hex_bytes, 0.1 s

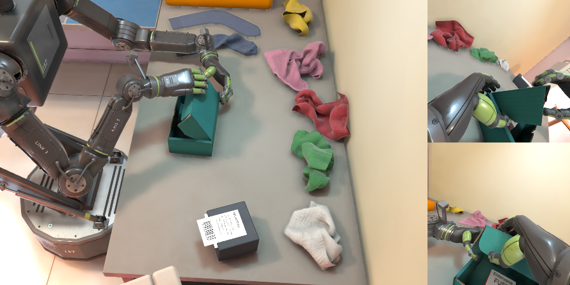R -58 934 943, 43 76 48, 86 -50 3, 45, tips 17 17 124, 21 78 126, 4 77 126, -13 74 122, -28 75 109. L -7 1016 979, -39 19 -90, -92 0 39, 70, tips 16 -5 124, 21 -89 125, 4 -89 126, -13 -90 122, -27 -91 108. Base. Camera 1853, 0 79 61, 100 0 0

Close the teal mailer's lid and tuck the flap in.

7F57E681B81780781386A8008008008008008008008008008008008008008008007F67FF7DE75D7EB81A43B800800800800800800800800800800800800800800800800800800
